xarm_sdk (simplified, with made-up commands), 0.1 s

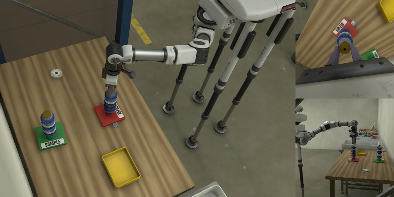R 825 118 215, 0 0 -100, 55 83 0, 33. Camera 1291 928 1457, -38 -45 -81, -86 49 14
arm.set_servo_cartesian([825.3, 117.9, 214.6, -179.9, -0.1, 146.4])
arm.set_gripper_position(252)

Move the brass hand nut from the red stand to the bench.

arm.set_servo_cartesian([824.4, 123.8, 238.6, -179.9, -0.1, 144.4])
arm.set_gripper_position(192)
